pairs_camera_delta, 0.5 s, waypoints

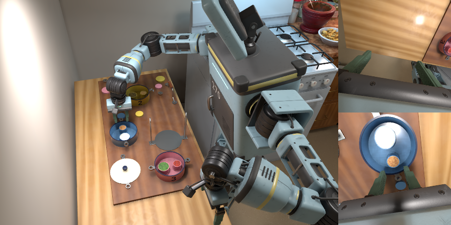R -232 33 1424, -1 72 69, -98 12 -14, 44. L 128 284 908, 1 72 69, -23 -67 71, 110. Base. Camera 1097, 0 -72 -69

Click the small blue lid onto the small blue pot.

R: position x=-8 y=-26 z=+26 rotation rx=-0.8 ry=+34.3 rz=+32.6 grip=+16 | L: position x=+0 y=+0 z=+0 rotation rx=-0.1 ry=+0.0 rz=+0.0 | base forward=+0 left=+0 turn_left=+0.0
